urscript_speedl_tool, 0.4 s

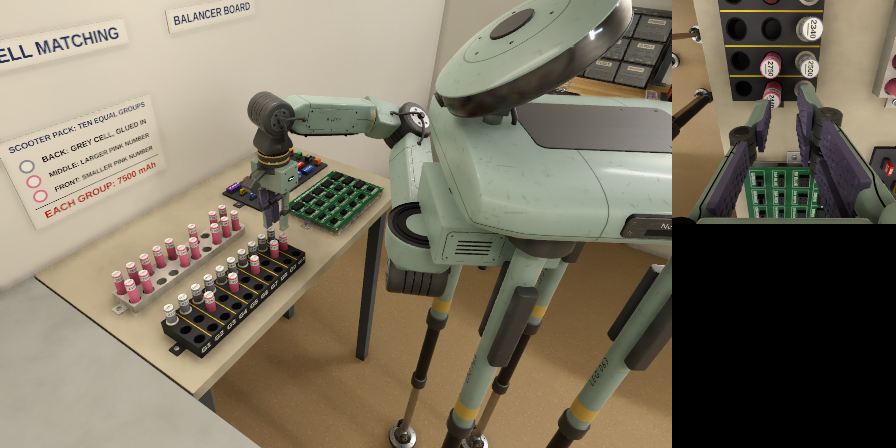R -110 562 757, 0 100 0, -84 0 55, 23. Base. Camera 668, 2 60 80, 100 -4 0

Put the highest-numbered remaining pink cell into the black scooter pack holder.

speedl(in_tool([0.001, 0.211, -0.022, 0.00, 0.00, 0.00]), a=5)
rq_move(196)
set_base([0.000, 0.000, 0.000])
